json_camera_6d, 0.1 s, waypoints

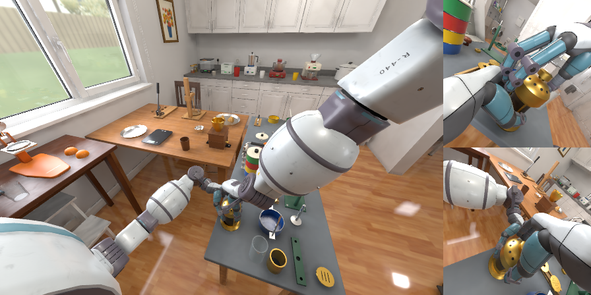R 38 243 643, 0 80 59, -38 -55 74, 101, tips 21 -3 153, 30 118 154, 5 119 155. L 42 301 685, 28 85 -45, -95 19 -25, 49, tips 22 -21 153, 30 -90 154, 6 -91 155. Base. Camera 700, 0 -81 -59
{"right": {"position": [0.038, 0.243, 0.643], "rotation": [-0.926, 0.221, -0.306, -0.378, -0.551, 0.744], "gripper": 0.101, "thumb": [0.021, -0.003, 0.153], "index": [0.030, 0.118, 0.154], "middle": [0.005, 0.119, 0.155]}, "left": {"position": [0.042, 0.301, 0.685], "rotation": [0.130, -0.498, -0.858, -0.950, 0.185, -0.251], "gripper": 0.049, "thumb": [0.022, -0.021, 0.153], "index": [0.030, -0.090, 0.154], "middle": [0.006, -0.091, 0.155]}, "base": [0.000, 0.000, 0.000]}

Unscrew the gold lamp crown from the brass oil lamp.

{"right": {"position": [0.038, 0.243, 0.642], "rotation": [-0.991, -0.077, 0.105, 0.130, -0.590, 0.797], "gripper": 0.102, "thumb": [0.021, -0.003, 0.153], "index": [0.030, 0.118, 0.154], "middle": [0.006, 0.119, 0.155]}, "left": {"position": [0.041, 0.301, 0.685], "rotation": [0.135, -0.484, -0.865, -0.949, 0.188, -0.253], "gripper": 0.034, "thumb": [0.025, -0.054, 0.145], "index": [0.029, -0.070, 0.149], "middle": [0.006, -0.081, 0.152]}, "base": [0.000, -0.001, -0.001]}
